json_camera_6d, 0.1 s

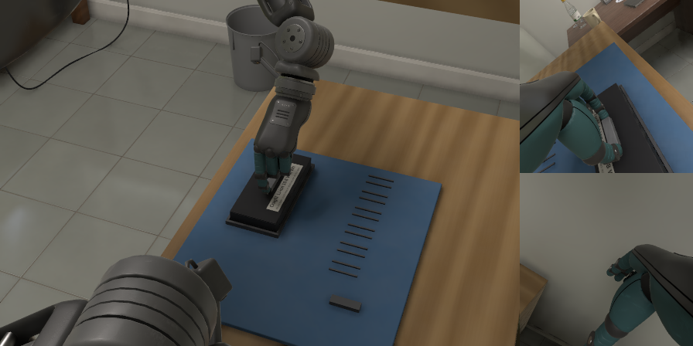R 40 254 500, 1 75 66, 93 23 -28, 96, tips 15 -12 123, 21 106 124, 4 106 125, -13 107 122. L 20 5 1183, 1 76 65, 36 -60 71, 25, tips 15 -20 124, 15 -74 125, 7 -45 63, -10 -43 56. Camera 830, -1 -75 -66
{"right": {"position": [0.040, 0.254, 0.500], "rotation": [0.361, -0.615, 0.701, 0.933, 0.231, -0.277], "gripper": 0.096, "thumb": [0.015, -0.012, 0.123], "index": [0.021, 0.106, 0.124], "middle": [0.004, 0.106, 0.125], "ring": [-0.013, 0.107, 0.122]}, "left": {"position": [0.020, 0.005, 1.183], "rotation": [-0.931, -0.230, 0.283, 0.364, -0.603, 0.710], "gripper": 0.025, "thumb": [0.015, -0.020, 0.124], "index": [0.015, -0.074, 0.125], "middle": [0.007, -0.045, 0.063], "ring": [-0.010, -0.043, 0.056]}}

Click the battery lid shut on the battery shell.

{"right": {"position": [0.040, 0.254, 0.500], "rotation": [0.361, -0.616, 0.701, 0.933, 0.231, -0.277], "gripper": 0.096, "thumb": [0.015, -0.012, 0.123], "index": [0.021, 0.106, 0.124], "middle": [0.004, 0.106, 0.125], "ring": [-0.013, 0.107, 0.122]}, "left": {"position": [0.020, 0.005, 1.183], "rotation": [-0.932, -0.230, 0.282, 0.364, -0.603, 0.710], "gripper": 0.010, "thumb": [0.015, -0.022, 0.124], "index": [0.015, -0.071, 0.125], "middle": [0.007, -0.045, 0.062], "ring": [-0.010, -0.043, 0.056]}}
